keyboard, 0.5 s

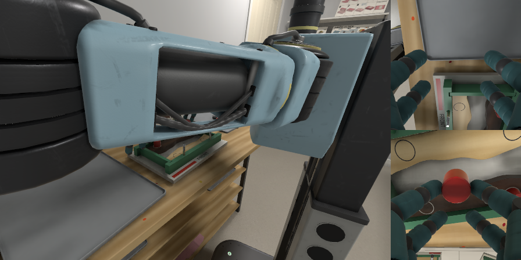R -37 239 662, 1 100 0, -74 1 -68, 25, tips 19 -20 131, 19 21 131, -19 19 131, -19 -17 131. L -165 204 392, 0 100 0, -79 0 62, 56, tips 19 36 131, 19 -36 131, -19 -36 131, -19 36 131. Base. Camera 376, 1 39 92, 100 -4 0

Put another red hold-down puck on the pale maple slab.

R> a22 f21 s70 q1 x3 L> s1
